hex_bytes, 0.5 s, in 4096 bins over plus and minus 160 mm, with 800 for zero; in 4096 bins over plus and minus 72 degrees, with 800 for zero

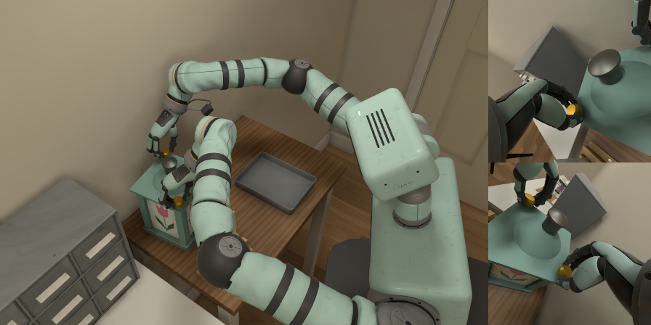R -203 794 799, 0 100 -1, -75 -1 -66, 20, tips 14 24 104, 20 57 105, 5 56 105. L -153 793 637, -1 100 0, 90 1 43, 20, tips 14 -24 104, 21 -55 105, 6 -57 105. Base. Camera 990, 0 72 69, 100 0 0

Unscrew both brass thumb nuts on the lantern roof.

8038098008067FD9CAB7B80674C82D81487581C80086C8218047FB8157F48009CFB838068B182B81579A817803794820800800800
